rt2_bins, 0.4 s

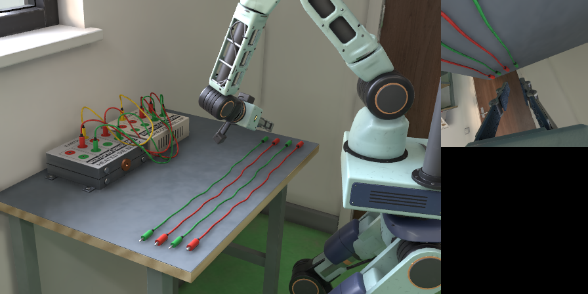R 320 -194 81, -32 -82 -48, 91 -41 8, 29. Base. Camera 200 1249 640, 15 -90 -40, -98 -18 3

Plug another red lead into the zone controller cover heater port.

0 111 121 105 118 149 143 201 128 128 128
